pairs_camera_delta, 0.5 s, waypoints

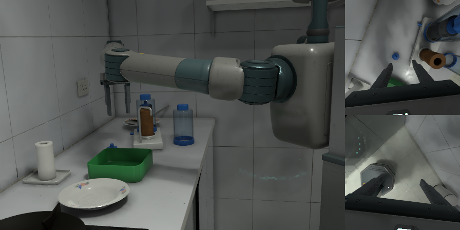R 587 -53 1582, 4 98 21, 84 -14 53, 128. L -227 -15 1508, 3 98 21, 88 -13 46, 70. Base. Camera 459, -4 -98 -21

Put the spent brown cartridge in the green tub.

R: position x=+0 y=+0 z=+0 rotation rx=+0.1 ry=+0.0 rz=+0.0 | L: position x=+93 y=-70 z=+33 rotation rx=+0.2 ry=+8.6 rz=+1.5 grip=+3 | base forward=+0 left=+0 turn_left=+0.0
